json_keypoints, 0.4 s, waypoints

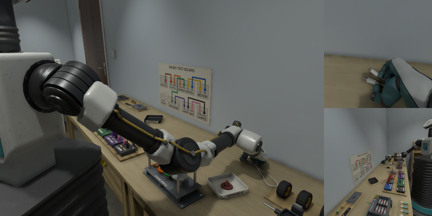R 589 -556 7, 37 36 -86, 69 -72 0, 8, tips 18 30 107, 18 63 108, 6 44 74, -10 40 66, -21 39 60. Base. Camera -334 -564 533, 87 39 -31, 40 -91 -3
{"arm": {"points": [544.5, -599.2, 110.1, 579.1, -546.0, 7.2, 598.8, -566.4, 7.2], "thumb": [17.6, 30.1, 106.5], "index": [17.8, 63.2, 107.7], "middle": [6.0, 43.7, 74.3], "ring": [-9.8, 40.2, 65.8], "little": [-21.4, 38.8, 59.6]}, "base": [0.0, 0.0, 0.000]}

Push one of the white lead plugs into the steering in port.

{"arm": {"points": [559.9, -583.6, 102.0, 594.5, -531.0, -1.1, 614.1, -551.4, -1.1], "thumb": [17.6, 30.0, 106.5], "index": [17.7, 63.1, 107.7], "middle": [5.9, 43.7, 74.2], "ring": [-9.9, 40.1, 65.6], "little": [-21.2, 38.8, 59.7]}}
